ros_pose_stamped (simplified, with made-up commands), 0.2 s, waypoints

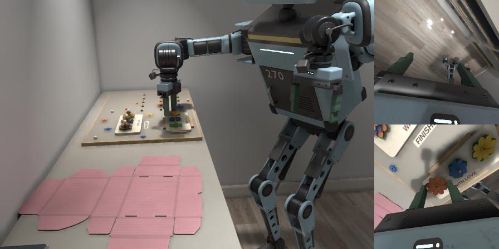R 539 -196 92, -1 1 -100, -85 -53 0, 51. L 450 394 214, 0 0 -100, 0 -100 0, 110. Base. Camera 1199 937 491, -51 -79 -33, -83 55 -2
right_pose: {position: {x: 0.5386, y: -0.1960, z: 0.0917}, orientation: {x: -0.873, y: 0.487, z: 0.004, w: 0.001}}
right_gripper: {position: 0.0505}
left_pose: {position: {x: 0.4500, y: 0.3942, z: 0.2142}, orientation: {x: -1.000, y: 0.000, z: 0.000, w: 0.000}}
left_gripper: {position: 0.1100}
base: {forward: 0.0000, left: 0.0000, turn_left: 0.000}

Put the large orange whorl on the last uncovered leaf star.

right_pose: {position: {x: 0.5315, y: -0.1847, z: 0.0887}, orientation: {x: -0.873, y: 0.487, z: 0.004, w: 0.001}}
right_gripper: {position: 0.0466}
base: {forward: -0.0001, left: -0.0001, turn_left: 0.000}
